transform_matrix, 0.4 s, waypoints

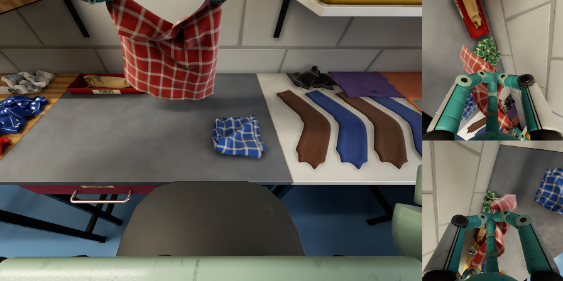R 545 1 1139, 65 -2 -76, -75 20 -64, 0, tips 0 -8 143, 8 4 142, -6 -1 141. L 547 230 1138, 65 -2 -76, 75 20 63, 0, tips 0 9 143, 5 -2 141, -5 -3 141. Base. Head 0 52. Camera 101 1 1207, 62 0 -79, 0 -100 0
right matrix: -0.165 -0.746 0.645 0.545 -0.979 0.201 -0.017 0.001 -0.117 -0.635 -0.764 1.139; gripper: 0.000; thumb: 0.000 -0.008 0.143; index: 0.008 0.004 0.142; middle: -0.006 -0.001 0.141
left matrix: -0.142 0.749 0.647 0.547 0.980 0.199 -0.015 0.230 -0.140 0.632 -0.762 1.138; gripper: 0.000; thumb: 0.000 0.009 0.143; index: 0.005 -0.002 0.141; middle: -0.005 -0.003 0.141
base: 0.000 0.000 0.000
head: -0.001 0.899

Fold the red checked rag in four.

right matrix: -0.159 -0.747 0.645 0.498 -0.980 0.200 -0.009 0.030 -0.122 -0.633 -0.764 1.139; gripper: 0.018; thumb: 0.000 0.011 0.130; index: -0.018 -0.011 0.122; middle: 0.017 -0.010 0.122
left matrix: -0.143 0.755 0.640 0.499 0.981 0.194 -0.009 0.279 -0.131 0.626 -0.769 1.138; gripper: 0.019; thumb: 0.000 -0.011 0.130; index: -0.019 0.010 0.121; middle: 0.018 0.011 0.122
